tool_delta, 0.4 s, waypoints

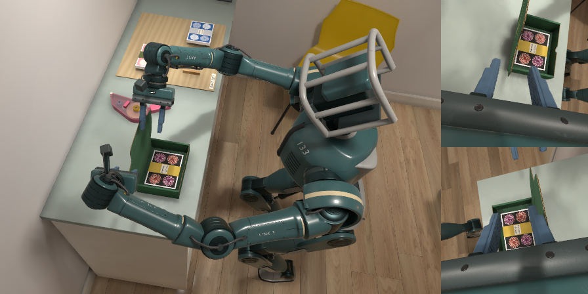R -130 839 611, -8 78 -61, -99 0 13, 40. L -192 885 483, 7 74 67, 99 1 -12, 42. Camera 1103, 7 83 55, 100 -9 0

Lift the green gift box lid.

R499539507499501500500 L502499571500500500500
